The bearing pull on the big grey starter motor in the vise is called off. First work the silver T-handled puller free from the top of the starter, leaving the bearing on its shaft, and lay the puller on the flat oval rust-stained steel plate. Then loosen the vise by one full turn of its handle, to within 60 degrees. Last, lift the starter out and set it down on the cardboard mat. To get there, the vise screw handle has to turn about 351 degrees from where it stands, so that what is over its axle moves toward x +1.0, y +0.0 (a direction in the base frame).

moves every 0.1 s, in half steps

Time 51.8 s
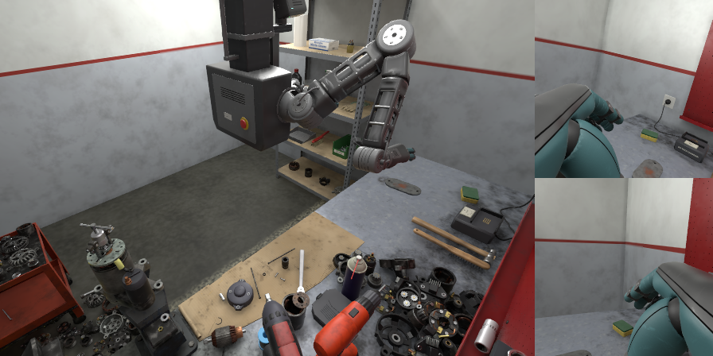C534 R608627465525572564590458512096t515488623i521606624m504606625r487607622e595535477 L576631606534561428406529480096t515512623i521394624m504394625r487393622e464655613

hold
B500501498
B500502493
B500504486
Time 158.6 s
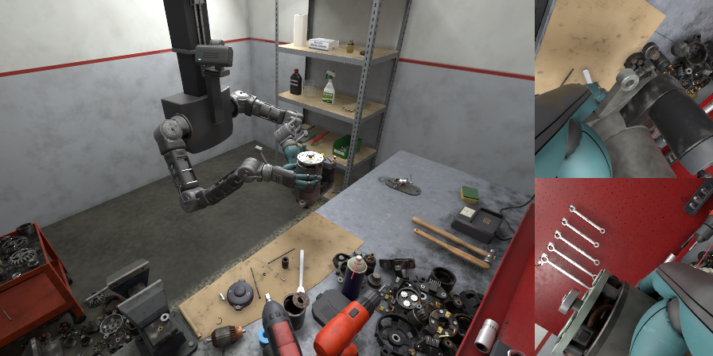C534 R535633458594500534534501406088t511499625i520606624m503596626r487598622e416690491 L535641474526472408493404528096t515536606i521370607m504370608r487369604e533649609

Li499521511
hold
hold
Li500521511
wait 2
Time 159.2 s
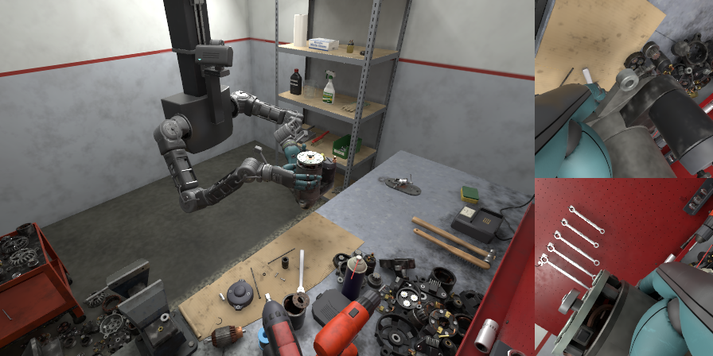C534 R535633458594500534534501406088t511499625i520606624m503596626r487598622e416690491 L535641474526471408493404528096t515536606i521370607m504370608r487369604e533649609

R503508497500500500500 L504508495500500500500
R503522497 L504522495
R502538499 L506534493m501511505
R498534499t504535500r501495500 L507530491i500517508m501509504
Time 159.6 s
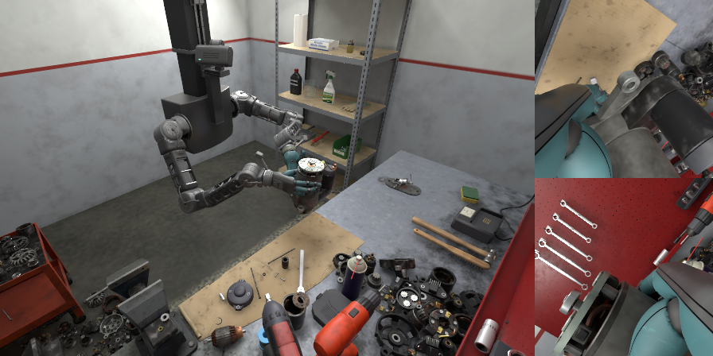C534 R536641458594501534534503406088t512498625i518606624m503595626r487597622e414693493 L535649474526475407496403524096t515536606i521374609m504374611r487369604e533651609

R501550496 L509546490i501516508m501508503
R501560498 L509556490i501515508m501508503
R500564500 L509560492m502507503
R501564498 L509558492i501514507m502506502
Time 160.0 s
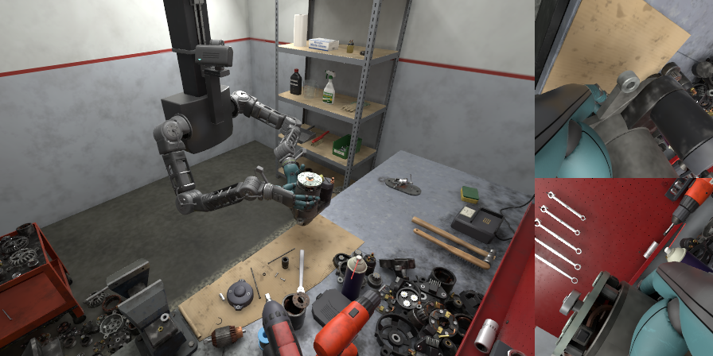C534 R536655458594501534534503406088t511498625i518606624m503595626r487597621e408698497 L535663474526475407495403525096t515536606i521373609m504373610r487369604e530660611

R501554496 L509548490i501514507m502506502
R502542494 L510538488i501514507m502506502
R501522496r500494501 L510526488m502506503
R501510496 L510514488i501515508
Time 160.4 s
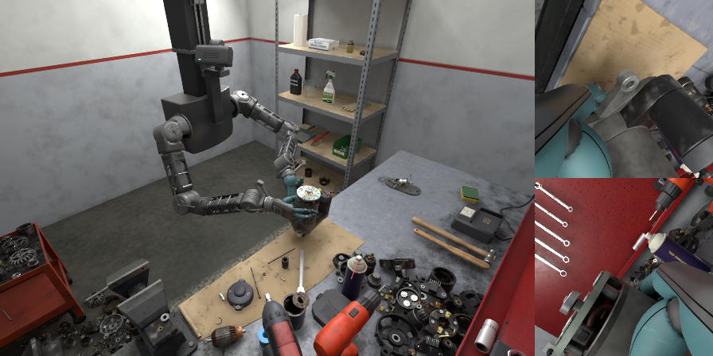C534 R536670458594501534534503406088t512498625i518606624m503595626r487596621e404700499 L535678475527474407495403525096t515536606i521371607m504371609r487369604e528667612

R501500496 L509504490m502506503
R502494494 L509500490i501514508e490518499
R502488494 L506498493m502505503
R502492494 L505504497m502503503
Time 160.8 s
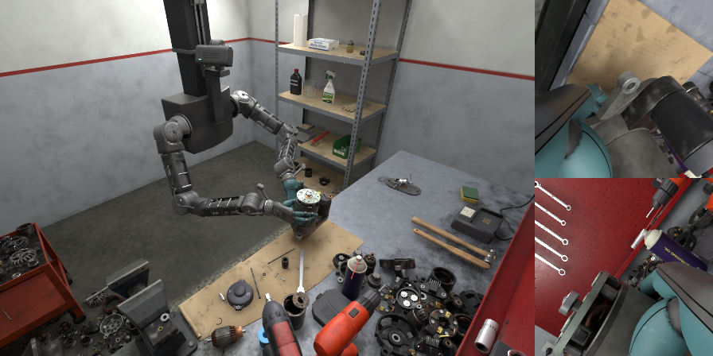C534 R536675458594500534534502406088t512498625i518605624m503595626r487596622e403701500 L535683475526474407495404526096t515536606i521374609m504374609r487369604e526670613

R499492496t503536500i502479505r500496500 L504506501i501509505m502500501
R499492496 L503508505i501506504m501498500
R497492495t501536500m501488499 L503506503i501503502m501496499
Li501500500m499495498
